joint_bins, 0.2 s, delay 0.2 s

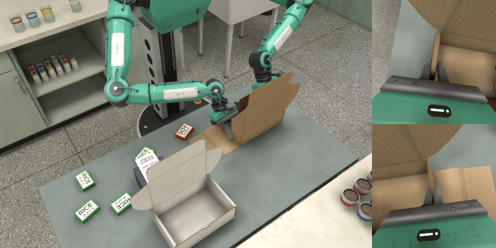R joints 53 32 -74 99 28 -73 65, 655 -117 23, 56 3 -83, 5 -100 0, 2. L joints 73 33 -98 102 41 -68 82, 634 111 41, 51 -3 -86, 0 -100 3, 18. Torso joints 677. Base. Camera 1301 -702 1048, -58 34 -74, 54 84 -5

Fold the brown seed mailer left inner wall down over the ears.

128 128 128 128 128 128 128 0 128 128 128 128 128 128 128 22 128 128 128 128
